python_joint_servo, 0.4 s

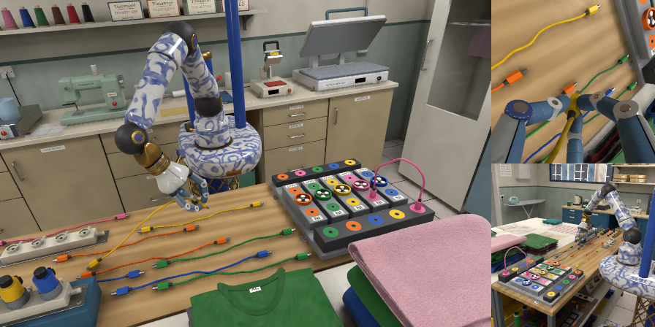R joints 20 36 -14 96 36 71 -84, 489 -123 135, 2 50 -86, 84 46 28, 9, tips 0 -12 144, 11 7 143, -10 9 144. Torso joints 583. Base. Camera 1163 -156 612, -85 22 -48, 28 96 -7
arm.servo_j([0.351, 0.633, -0.246, 1.667, 0.632, 1.235, -1.462])
arm.gripper.move(0.009)
arm.move_thumb(0.000, -0.012, 0.144)
arm.move_index(0.011, 0.007, 0.143)
arm.move_middle(-0.010, 0.009, 0.144)
torso.move(0.583)
base.move(0.000, 0.000, 0.000)

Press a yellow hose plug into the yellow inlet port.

arm.servo_j([0.009, 0.521, -0.283, 1.751, 0.445, 0.985, -1.123])
arm.gripper.move(0.018)
arm.move_thumb(0.000, 0.012, 0.128)
arm.move_index(-0.016, -0.009, 0.120)
arm.move_middle(0.019, -0.011, 0.120)
